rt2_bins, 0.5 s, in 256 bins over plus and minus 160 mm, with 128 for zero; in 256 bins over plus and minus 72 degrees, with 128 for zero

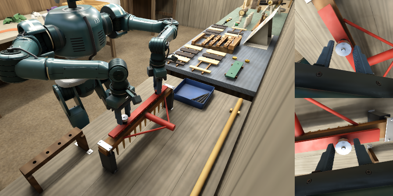R 516 -128 197, 1 0 -100, 22 -97 0, 41. L 478 109 200, 1 1 -100, 86 -51 0, 41. Base. Camera 953 -438 702, -56 56 -61, 71 70 -1

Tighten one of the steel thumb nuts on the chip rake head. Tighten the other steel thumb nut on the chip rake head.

0 128 129 128 127 128 130 249 128 128 128 128 127 164 250 128 128 128
